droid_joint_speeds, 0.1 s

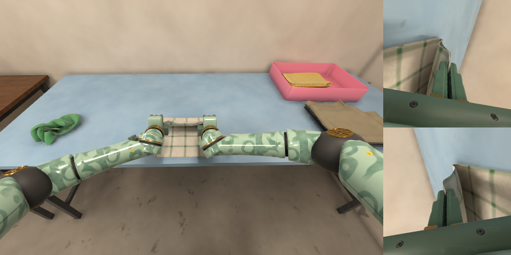R joints 79 17 -105 82 21 -76 35, 664 -68 75, 92 0 -40, -40 -2 -92, 3. L joints 61 27 -78 86 10 -70 14, 667 134 72, 91 3 -41, 41 0 91, 3. Torso joints 308. Base. Head 0 45. Camera 160 0 546, 71 0 -71, 0 -100 0

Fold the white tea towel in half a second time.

[-0.14, 0.13, 0.02, 0.40, 0.01, -0.35, 0.14, 1.00, -0.09, 0.15, -0.21, 0.37, -0.05, -0.30, 0.34, 1.00, 0.000, 0.000, 0.000, 0.00, 0.00, 0.00]
